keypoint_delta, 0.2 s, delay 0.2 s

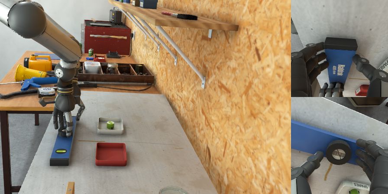R -274 531 1178, 0 100 1, -50 -1 86, 68, tips 0 -43 145, 23 42 147, 0 42 147, -23 42 146. L -295 549 1346, 3 96 -29, 99 0 11, 54, tips 0 37 144, 23 -36 147, 0 -35 146, -23 -30 146. Base. Camera 1320, 2 30 95, 100 -8 0

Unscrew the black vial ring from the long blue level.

R498500500425501488576500510t500500500i500500500m500500500r500500500 L500501499484500500514500504t500472491i500518497m500518496r500510499 B500500500
